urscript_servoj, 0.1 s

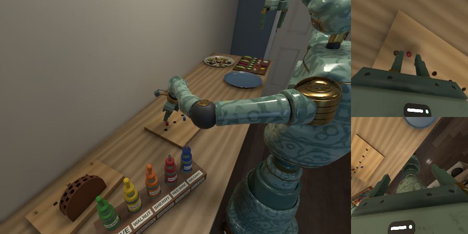R joints 164 57 -115 107 -105 147 -155, 310 -302 461, 0 0 -100, -56 -83 0, 110. L joints 84 36 -89 79 -140 89 37, 606 241 81, 30 9 -95, 28 -96 0, 31. Torso joints 386. Base. Camera 131 814 653, 47 -64 -61, -82 -58 -2
servoj([2.8611, 0.9994, -2.0100, 1.8715, -1.8351, 2.5740, -2.7012]) # right
rq_move(0) # right
servoj([1.4713, 0.6208, -1.5547, 1.3795, -2.4438, 1.5494, 0.6472]) # left
rq_move(183) # left
set_torso([0.386])
set_base([0.000, 0.000, 0.0000])

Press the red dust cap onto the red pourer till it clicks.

servoj([1.4701, 0.6205, -1.5541, 1.3771, -2.4432, 1.5472, 0.6462]) # left
set_base([0.000, 0.000, 0.0001])
